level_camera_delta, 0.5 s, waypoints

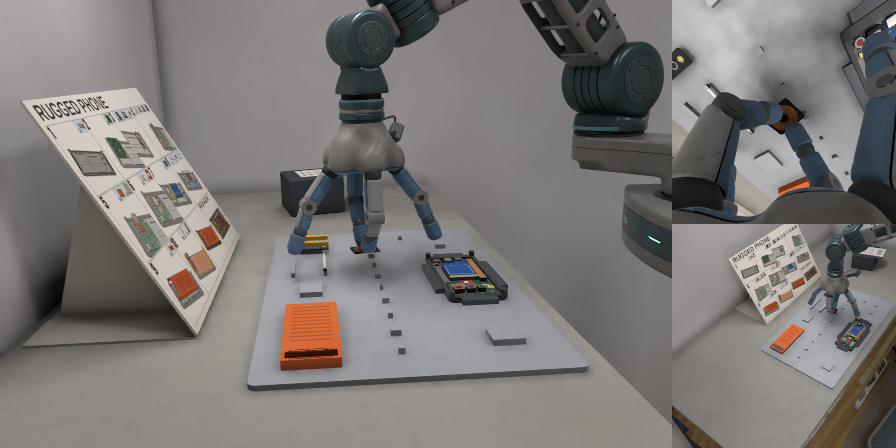R 31 231 840, 0 100 0, 22 0 -98, 12, tips 0 -15 157, 100 0 155, 0 15 157, -97 0 156. Camera 286, -1 24 97, 100 4 0

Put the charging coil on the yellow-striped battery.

R551495488500583499488t500506497i498500501m500490495r500500500
